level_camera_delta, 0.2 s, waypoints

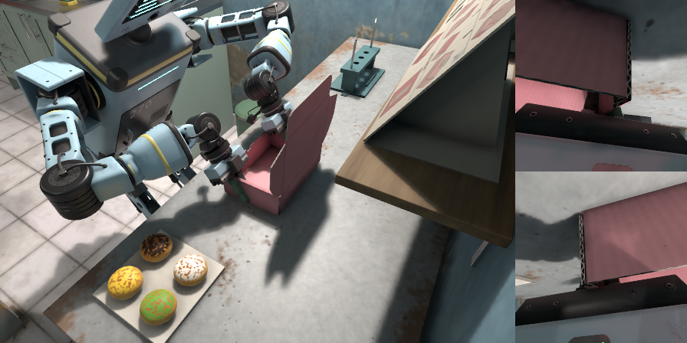R -51 634 604, 47 83 -30, 55 -1 84, 9. L 92 628 798, 49 82 -31, 53 0 84, 8. Camera 657, -2 67 74, 100 3 0

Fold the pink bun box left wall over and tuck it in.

R503515498498501499491 L505516502502499500492
